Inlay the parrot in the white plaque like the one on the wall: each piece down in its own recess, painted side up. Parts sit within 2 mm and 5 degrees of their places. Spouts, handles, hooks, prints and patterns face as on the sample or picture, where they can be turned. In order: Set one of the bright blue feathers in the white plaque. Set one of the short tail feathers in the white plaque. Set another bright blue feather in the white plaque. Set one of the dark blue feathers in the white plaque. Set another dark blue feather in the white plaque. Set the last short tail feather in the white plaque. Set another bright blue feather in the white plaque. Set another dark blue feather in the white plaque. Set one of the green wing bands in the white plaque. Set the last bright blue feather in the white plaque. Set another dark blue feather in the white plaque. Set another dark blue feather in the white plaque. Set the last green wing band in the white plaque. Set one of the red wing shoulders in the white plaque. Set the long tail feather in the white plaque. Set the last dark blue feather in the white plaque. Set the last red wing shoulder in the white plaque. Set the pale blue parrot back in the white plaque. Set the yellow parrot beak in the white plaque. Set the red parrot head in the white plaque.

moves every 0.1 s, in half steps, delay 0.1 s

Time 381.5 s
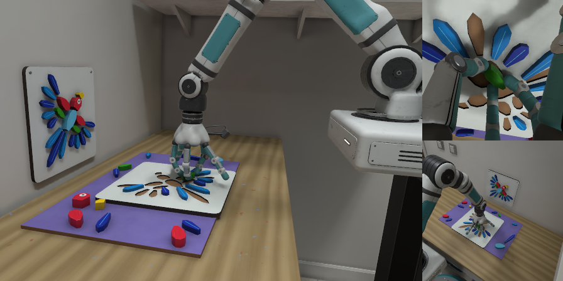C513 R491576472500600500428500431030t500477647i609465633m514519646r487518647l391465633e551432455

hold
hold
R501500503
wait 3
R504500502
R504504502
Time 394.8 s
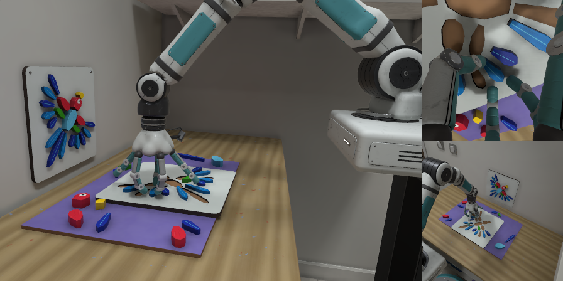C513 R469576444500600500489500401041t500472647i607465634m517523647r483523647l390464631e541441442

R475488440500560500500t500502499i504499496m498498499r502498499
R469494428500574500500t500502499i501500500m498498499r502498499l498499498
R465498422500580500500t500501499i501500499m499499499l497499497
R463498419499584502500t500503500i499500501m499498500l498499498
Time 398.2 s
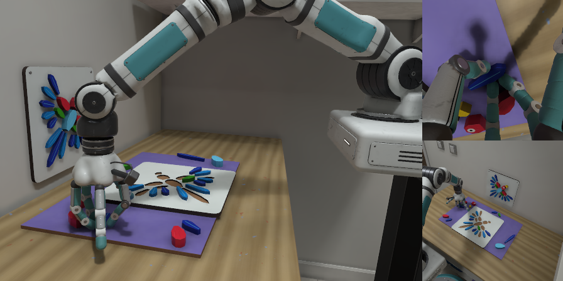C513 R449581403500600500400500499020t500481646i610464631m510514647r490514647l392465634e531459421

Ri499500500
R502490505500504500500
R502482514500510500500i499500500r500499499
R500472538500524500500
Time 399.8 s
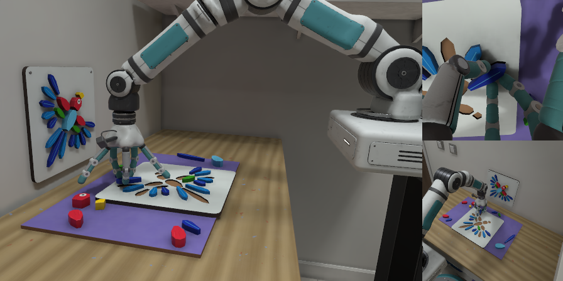C513 R448576456500600500469500595020t500481646i608465633m510514647r489514646l392465634e532455447

hold
R502498501500500500500
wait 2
R502500501
R502504501
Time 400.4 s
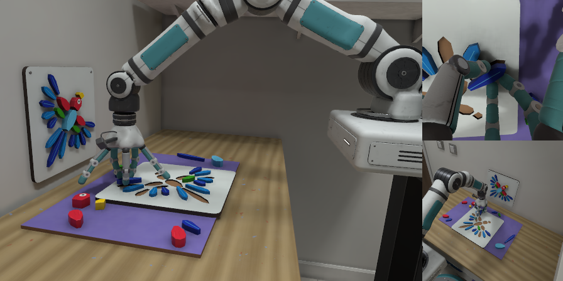C513 R448577456500600500470500596020t500481646i608465633m510514647r489514646l392465634e531455447

R502506501
R502506501
R502504501
R502502501l498500498
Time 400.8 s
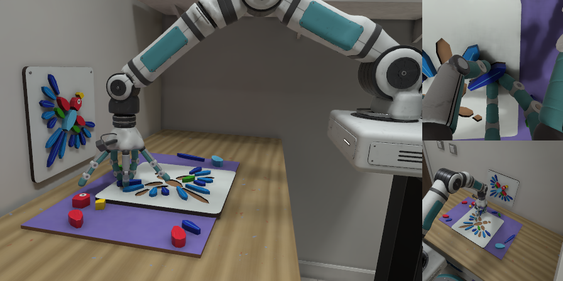C513 R448578456500600500470500595020t500481646i608465633m510514647r489514646l392465634e531456447

Rt500501500l499500499
Rt500499500m500501500r500501500l499500500
Rm501501500r499501500
hold
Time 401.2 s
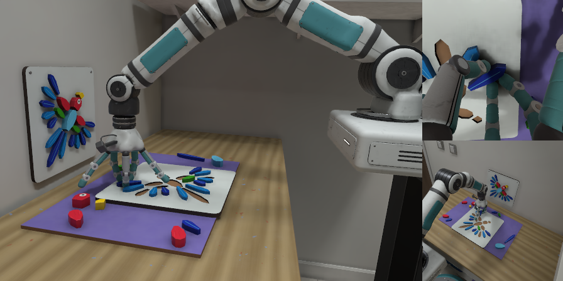C513 R448579456500600500470500595021t500481647i608465633m510514647r489514646l394466635e531456447

Rl500499500
Ri502500499m501501500l498499499
Ri503499498l497499497
R501492503i503499497l496499497
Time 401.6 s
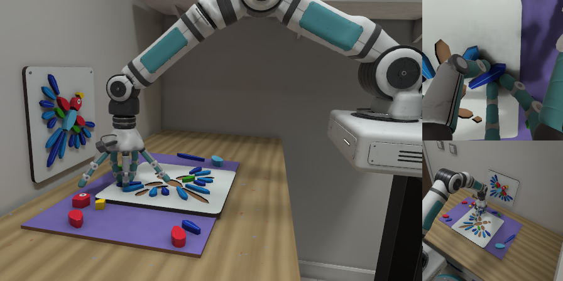C513 R448579456500600500470500595023t500480646i608465633m511515647r488515646l392464633e531456447

R500484504i502499498
R496476514i502499498
R488474525500502500500t500498500m501502500r499502500l497499498
R476478546t500494500m503504500r497505500
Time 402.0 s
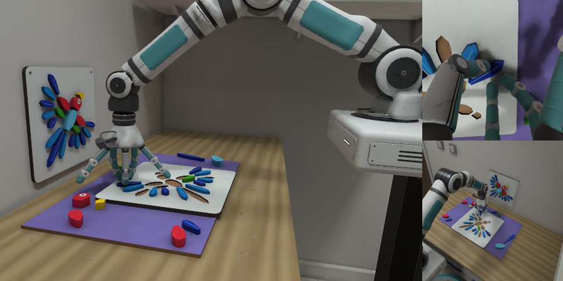C513 R447576457500600500470500595023t500480646i612463630m512516647r488515646l389464631e531455448

R469484563500504500500t500491500m505507500r495508500
R464494574500506500500t500490500m506508500r494509500
R460502576
R464512567500504500500t500497500
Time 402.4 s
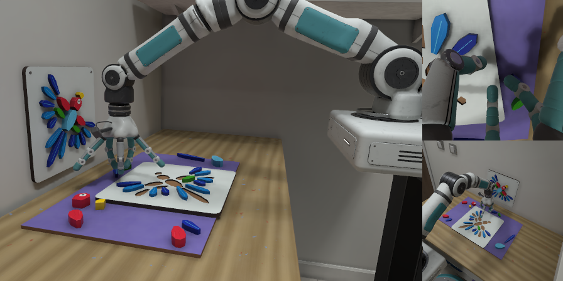C513 R441573470500600500473500596039t500472646i612463629m516522647r484522646l388463630e529461454

R474516552
R485516533499502502500
R494512517
R499506506
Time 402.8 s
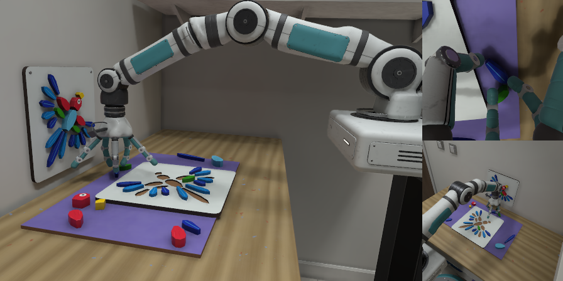C513 R434576481501600500475501597047t500469646i612463629m518525647r481526646l388463630e526473459

hold
hold
hold
hold
R502502501
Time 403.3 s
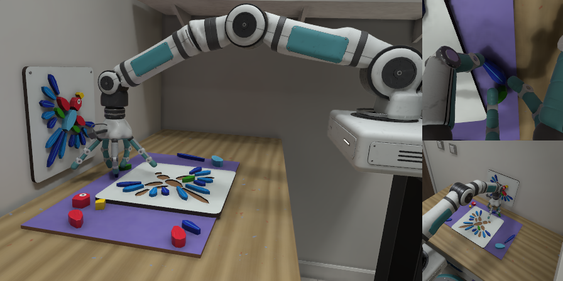C513 R434577482500600500475500597047t500469646i612463629m518525647r481526646l388463630e525475460

R502506501500502500500
R502510501
R502510501
R502510501
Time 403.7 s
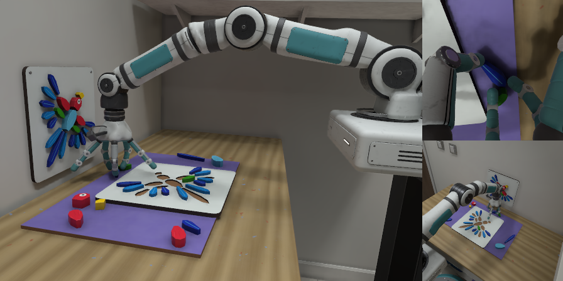C513 R434579482500600500476500597047t500469646i612463629m518525647r481526646l388463630e525476460

R502508501
hold
hold
Rt500502500m499499500
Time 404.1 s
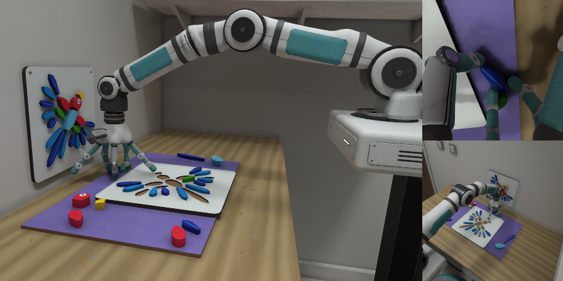C513 R434581482500600500476500597047t500469646i612463629m518525647r481526646l388463630e525477460

Rt500505500m497496500r502497500
hold
Rt500505500m497496500r502497500
Rt500505500m497496500r502497500
Rt500505500m497496500r503497500
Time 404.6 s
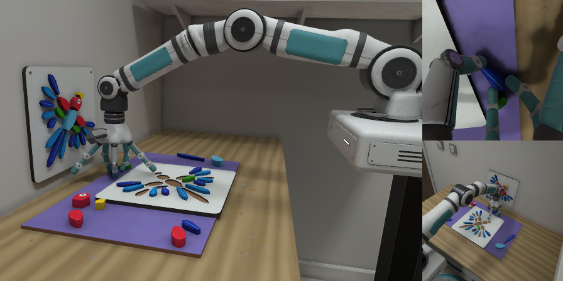C513 R434581482500600500476500597039t500474647i612463629m516522647r483523646l388463630e525477460

Rt500501499m499499499r501500500
Ri498501502l500501500
Ri497501503l501500501
Rr501499499l501500501
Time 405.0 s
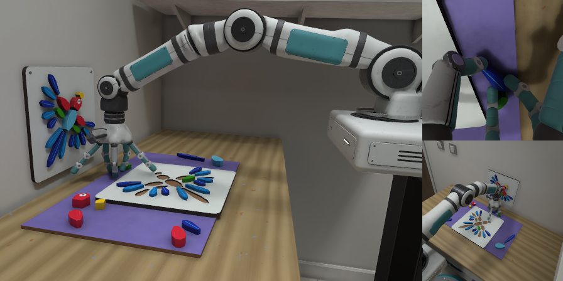C513 R434581482500600500476500597037t500475646i612463629m515520647r483523647l389464631e525477460

Ri498501502
Ri498501502
hold
R504498500m498500500
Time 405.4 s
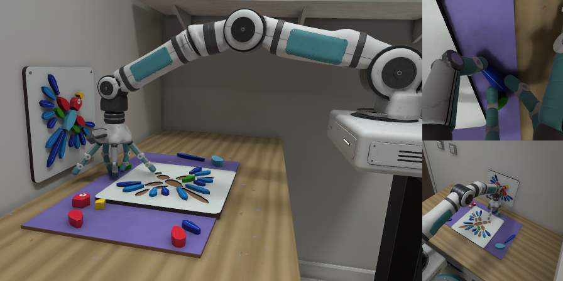C513 R434581482500600500476500597037t500475646i609464632m515520646r483523646l390464632e525477460

R509490500500504500500
R515480500500510500500
R538470500500524500500
R563464498500542500500r502499499
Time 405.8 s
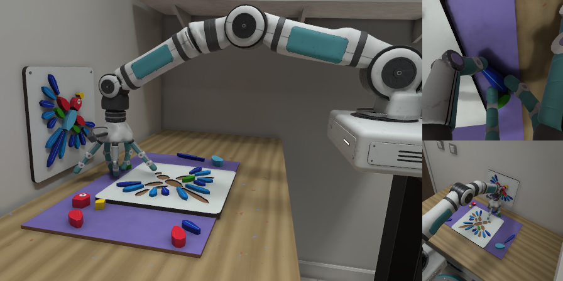C513 R435579482500600500480500598037t500475646i608465633m515521647r483523646l390464632e526474460

R585462497500558500500
R601468496500570500500
R612480497500576500500
R618492497500580500500
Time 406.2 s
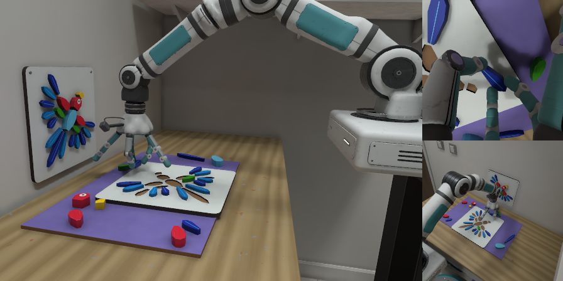C513 R452572481500600500521500598037t500475646i608465633m515521647r483523646l390464632e535453459

R619498495499582497500r502500500
R619500495499582497500
R616504496499580497500
R612506497500578500500m499499499r501499500
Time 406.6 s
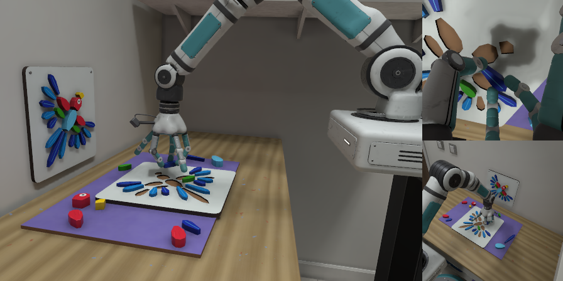C513 R477571480500600500573500568037t500475646i608465633m515521647r483523646l390464632e547437458

R597514496500568500500
R577520496499552497500
R549520498499532497500
R524516500500516500500
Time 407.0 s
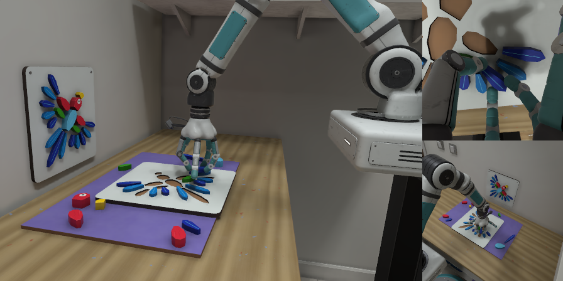C513 R498574479500600500597500524037t500475646i608465633m515520646r483523647l390464632e556430458

R511508501500506500500
hold
hold
hold
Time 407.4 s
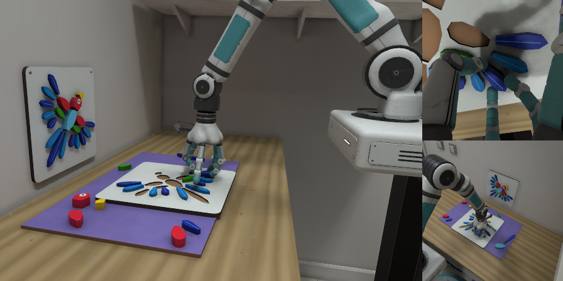C513 R501576478500600500599500516037t500475646i608465633m515520646r483523647l390464632e556430459

R500502500
R500504500
R500504500500502500500
R502506501
R502506501
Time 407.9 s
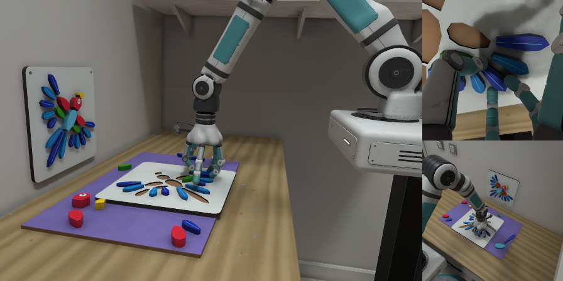C513 R501577478500600500599500516037t500475646i608465633m515520646r483523647l390464632e555430459

R502504501
Rm499500500r501500500
Rt500499500m500501500r500501500
Rm501501500r499501500
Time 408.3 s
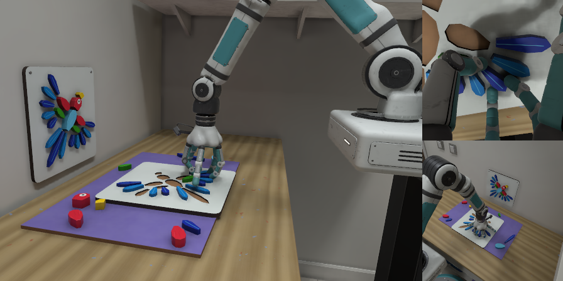C513 R501579478500600500599500516037t500475646i608465633m515520646r483523647l390464632e554431459

Rt500498500m501501500r499501500
Rm501501500r499501500
Rt500498500i501500499m501502500
R504498500t500498500i503499498r501500500l499500499
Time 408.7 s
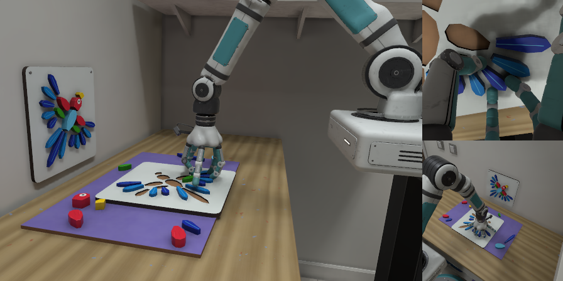C513 R501579478500600500599500516040t500473646i608465633m516522646r482524647l390464632e554431459

R508498502i503499497r501499500l498500498
Ri503499497
Ri502499498l497499497
hold
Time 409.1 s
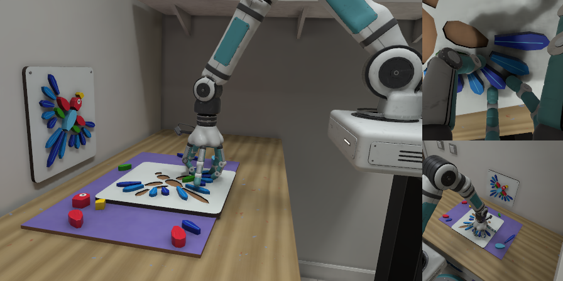C513 R502579478500600500599500516042t500471646i609465633m517523646r482524647l391465632e555431459

hold
R502492501l496499496
R497484503500498500500
R482476505500494500500
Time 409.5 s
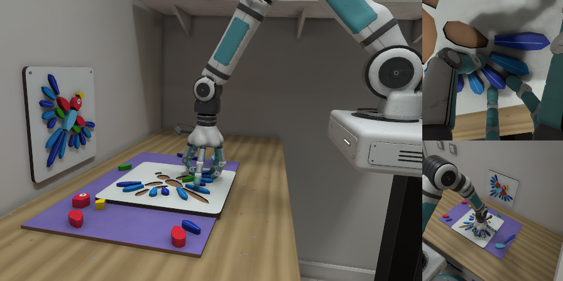C513 R502578479500600500599500516042t500471646i612464630m517523646r483524647l390464632e555430459

R463474509500492500500t500501500m500499500r501499499l498499497
R433478517500484500500m499499500r501498499l498499498
R407486525500478500500i499500500l499499499
R390492528500474500500i501500499r501500500l497499497
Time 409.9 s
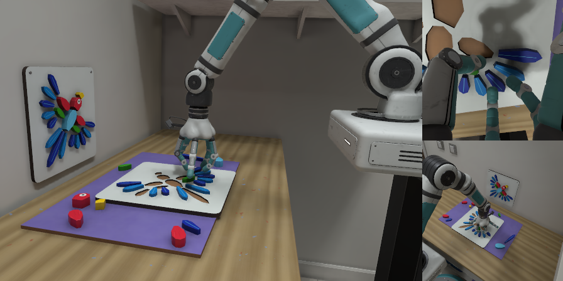C513 R493573481500600500597500523041t500472646i612463630m517523646r483523646l390464632e553432459

R383496530500472500500i500500499r501500500l498499498
R380498531500472500500i503499497l497499497
R382498531499474502500i504499496
R390498528501474503500i502499498
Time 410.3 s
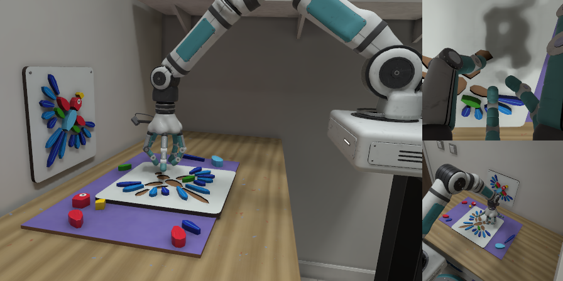C513 R467572487501600500591499542040t500472646i609464633m516522646r484523646l389464631e541445462

R397500527501476503500i503499498
R407504525501480503500
R419510522501482503500i503499497
R440512516501486503500
